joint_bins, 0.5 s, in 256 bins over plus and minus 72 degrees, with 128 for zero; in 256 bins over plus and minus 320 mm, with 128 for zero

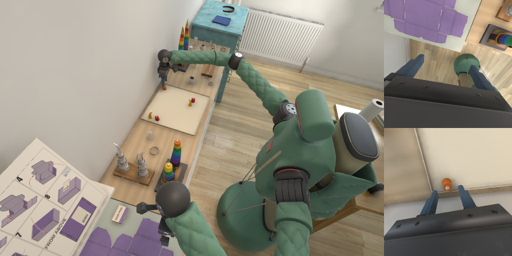R joints 92 54 -87 80 -89 95 -156, 886 -471 74, 0 0 -100, -4 100 0, 49. L joints 143 79 -109 113 113 -116 38, 544 523 349, 0 0 -100, 0 -100 0, 110. Torso joints 458. Base. Camera 502 732 1102, 7 -63 -77, -97 -23 10

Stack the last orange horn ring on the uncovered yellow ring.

128 128 128 127 128 128 127 114 129 127 128 127 129 127 128 255 125 128 128 128
